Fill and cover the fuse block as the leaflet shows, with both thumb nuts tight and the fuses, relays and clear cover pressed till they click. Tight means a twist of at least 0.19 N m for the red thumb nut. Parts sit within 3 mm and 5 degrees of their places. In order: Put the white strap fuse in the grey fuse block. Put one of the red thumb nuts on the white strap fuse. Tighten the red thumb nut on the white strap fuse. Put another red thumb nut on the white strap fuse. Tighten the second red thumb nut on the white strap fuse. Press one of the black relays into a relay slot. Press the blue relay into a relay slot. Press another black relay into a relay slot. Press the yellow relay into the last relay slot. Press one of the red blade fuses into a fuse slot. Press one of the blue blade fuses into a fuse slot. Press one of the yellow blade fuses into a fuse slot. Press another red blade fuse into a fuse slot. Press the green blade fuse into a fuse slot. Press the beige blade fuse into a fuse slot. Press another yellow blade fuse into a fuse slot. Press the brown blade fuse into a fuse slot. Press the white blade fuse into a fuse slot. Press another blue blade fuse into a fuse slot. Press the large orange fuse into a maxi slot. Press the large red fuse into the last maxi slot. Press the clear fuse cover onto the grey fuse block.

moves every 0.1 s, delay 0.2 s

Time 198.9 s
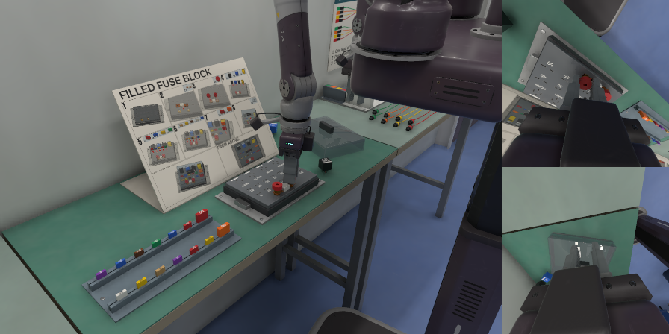C530 R582608545500600500573500431026e584482539 L524625453499600500463500407023e520498461

L501500499500517500500
Le495503507
Le495503507
hold
hold
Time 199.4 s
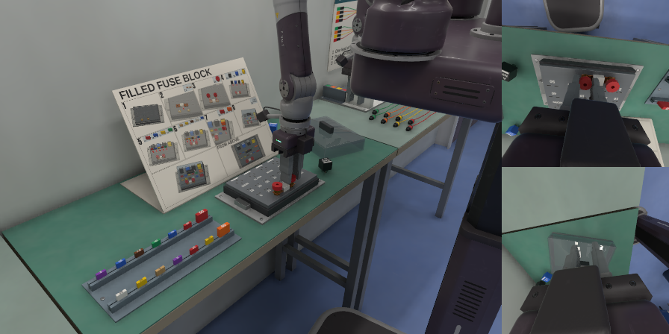C530 R582608545500600500573500431026e584482539 L524625453499600500426500433023e520498462

L500500499500500500514
hold
hold
hold
hold
